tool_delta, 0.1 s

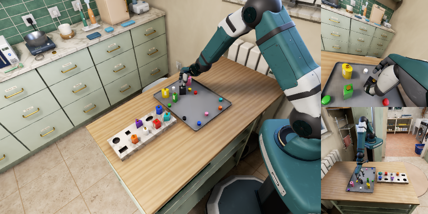R 58 695 852, -33 94 -5, -13 0 99, 27, tips 15 18 124, 15 75 125, 6 44 74. Base. Camera 1550, -6 72 70, 100 9 0

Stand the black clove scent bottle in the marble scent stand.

R489510498499501502499t500499500i500499500m500500499 B500500500
